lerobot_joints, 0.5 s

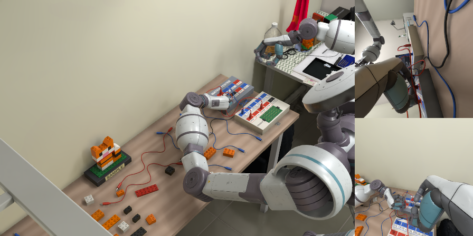R joints 103 91 -70 115 106 -47 30, 636 -398 272, 0 57 -82, 100 1 0, 6, tips 24 39 133, 26 77 135, 9 54 92. L joints 81 8 -56 70 110 -61 -138, 770 -280 60, 40 -80 -45, 87 49 -9, 0, tips 23 -44 133, 28 -68 137, 9 -56 78. Torso joints 422. Camera -244 1157 1560, 50 -54 -68, -74 -67 -1
{"right_j1.pos": 103.1, "right_j2.pos": 90.7, "right_j3.pos": -69.7, "right_j4.pos": 114.7, "right_j5.pos": 106.5, "right_j6.pos": -46.9, "right_j7.pos": 30.3, "right_grip.pos": 5, "right_thumb_x.pos": 23.9, "right_thumb_y.pos": 39.0, "right_thumb_z.pos": 132.9, "right_index_x.pos": 26.3, "right_index_y.pos": 77.0, "right_index_z.pos": 135.5, "right_middle_x.pos": 8.8, "right_middle_y.pos": 54.2, "right_middle_z.pos": 92.5, "left_j1.pos": 81.2, "left_j2.pos": 8.0, "left_j3.pos": -55.9, "left_j4.pos": 69.8, "left_j5.pos": 109.8, "left_j6.pos": -60.7, "left_j7.pos": -138.2, "left_grip.pos": 0, "left_thumb_x.pos": 22.9, "left_thumb_y.pos": -44.2, "left_thumb_z.pos": 133.3, "left_index_x.pos": 27.6, "left_index_y.pos": -68.5, "left_index_z.pos": 136.8, "left_middle_x.pos": 9.0, "left_middle_y.pos": -55.7, "left_middle_z.pos": 78.2, "t1.pos": 421.6}

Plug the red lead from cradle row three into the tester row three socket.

{"right_j1.pos": 103.1, "right_j2.pos": 90.6, "right_j3.pos": -69.7, "right_j4.pos": 114.5, "right_j5.pos": 106.5, "right_j6.pos": -46.9, "right_j7.pos": 30.2, "right_grip.pos": 5, "right_thumb_x.pos": 23.2, "right_thumb_y.pos": 38.9, "right_thumb_z.pos": 133.0, "right_index_x.pos": 26.1, "right_index_y.pos": 76.9, "right_index_z.pos": 135.1, "right_middle_x.pos": 8.8, "right_middle_y.pos": 54.8, "right_middle_z.pos": 92.2, "left_j1.pos": 80.8, "left_j2.pos": 7.6, "left_j3.pos": -55.7, "left_j4.pos": 68.6, "left_j5.pos": 109.8, "left_j6.pos": -61.0, "left_j7.pos": -139.3, "left_grip.pos": 0, "left_thumb_x.pos": 25.2, "left_thumb_y.pos": -54.2, "left_thumb_z.pos": 128.8, "left_index_x.pos": 29.6, "left_index_y.pos": -56.9, "left_index_z.pos": 130.4, "left_middle_x.pos": 9.0, "left_middle_y.pos": -55.7, "left_middle_z.pos": 78.1, "t1.pos": 421.5}
